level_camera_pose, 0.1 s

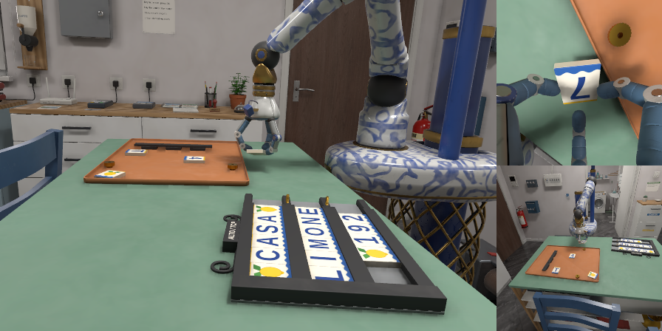R 43 214 1017, 0 100 -5, -57 4 82, 43, tips 0 -33 134, 26 18 133, -22 12 130. Base. Camera 259, 1 24 97, 100 -4 0
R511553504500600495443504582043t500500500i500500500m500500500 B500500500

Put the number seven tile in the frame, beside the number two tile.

R517553491496600496420499560029t500504498i495493497
